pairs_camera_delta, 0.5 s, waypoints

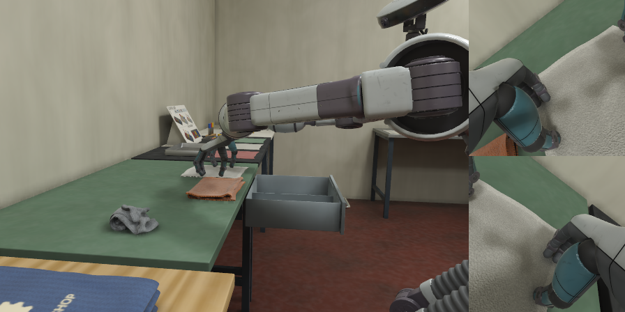R -53 35 1856, -4 98 18, -98 -7 18, 59, tips 21 18 153, 30 97 155, 6 97 154. L -95 67 1655, -4 98 17, 98 7 -17, 58, tips 21 -19 153, 30 -97 154, 6 -97 155. Base. Camera 1149, 1 -99 -16

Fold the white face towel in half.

R: position x=+7 y=+3 z=+0 rotation rx=+0.0 ry=-0.1 rz=+0.6 grip=-16 thumb thumb_x=+0 thumb_y=+6 thumb_z=+0 index index_x=+0 index_y=-10 index_z=+0 middle middle_x=+0 middle_y=-10 middle_z=+0 | L: position x=+7 y=+4 z=+0 rotation rx=+0.0 ry=-0.1 rz=+0.5 grip=-16 thumb thumb_x=+1 thumb_y=-6 thumb_z=+0 index index_x=+0 index_y=+10 index_z=+0 middle middle_x=+0 middle_y=+10 middle_z=+0 | base forward=+0 left=+0 turn_left=+0.0
